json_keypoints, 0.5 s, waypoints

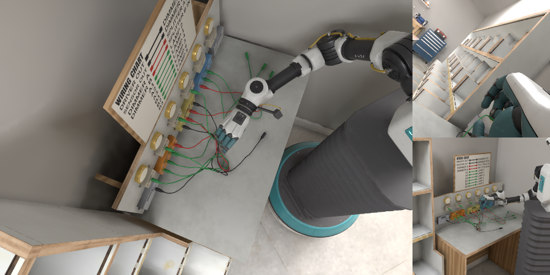R 458 -270 1002, 63 28 -72, 59 43 68, 10, tips 18 29 106, 18 65 108, 6 43 74, -10 41 66, -21 39 59. Base. Camera 581 -51 1985, -8 -28 -96, -89 46 -6
{"arm": {"points": [382.5, -304.4, 1089.0, 449.5, -276.7, 992.2, 467.1, -263.8, 1012.7], "thumb": [17.5, 29.1, 106.3], "index": [17.6, 65.0, 107.7], "middle": [6.0, 43.1, 74.0], "ring": [-9.8, 40.5, 66.1], "little": [-21.2, 39.4, 59.3]}, "base": [0.0, 0.0, 0.000]}

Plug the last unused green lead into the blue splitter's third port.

{"arm": {"points": [315.7, -310.8, 1012.4, 357.3, -304.9, 899.0, 364.0, -277.1, 906.8], "thumb": [17.4, 29.1, 106.1], "index": [17.3, 65.0, 108.4], "middle": [5.7, 43.4, 73.9], "ring": [-9.8, 40.6, 65.6], "little": [-20.9, 39.4, 59.3]}}
